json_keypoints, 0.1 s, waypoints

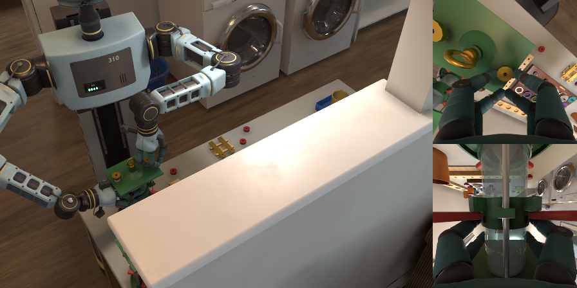R 414 -31 155, -16 95 -27, -99 -17 0, 67, tips 19 -41 130, 19 43 131, -19 39 131, -19 -37 131. L 418 40 241, 0 0 -100, -67 74 0, 20, tips 19 18 130, 19 -18 130, -19 -6 127, -19 7 127. Base. Camera 1428 -197 1343, -64 29 -71, 42 91 -2
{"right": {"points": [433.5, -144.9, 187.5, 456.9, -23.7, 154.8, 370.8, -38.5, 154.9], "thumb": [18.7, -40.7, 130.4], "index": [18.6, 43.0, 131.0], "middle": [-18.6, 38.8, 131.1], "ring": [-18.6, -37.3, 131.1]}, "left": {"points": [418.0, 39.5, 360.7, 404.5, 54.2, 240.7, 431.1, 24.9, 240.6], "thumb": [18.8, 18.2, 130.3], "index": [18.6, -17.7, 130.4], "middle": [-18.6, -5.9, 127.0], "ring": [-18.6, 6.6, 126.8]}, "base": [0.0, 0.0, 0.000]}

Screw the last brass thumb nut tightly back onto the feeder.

{"right": {"points": [434.2, -145.6, 186.2, 449.7, -25.2, 154.7, 378.1, -37.9, 155.0], "thumb": [18.7, -9.0, 122.8], "index": [25.6, -7.1, 114.0], "middle": [-11.6, -8.2, 113.2], "ring": [-11.6, 7.6, 113.2]}, "left": {"points": [411.7, 44.7, 360.7, 388.9, 54.9, 240.7, 433.9, 34.6, 240.6], "thumb": [18.8, 23.9, 130.3], "index": [18.6, -23.6, 130.5], "middle": [-18.6, -14.5, 128.1], "ring": [-18.6, 15.3, 127.9]}, "base": [-0.1, 0.4, 0.000]}
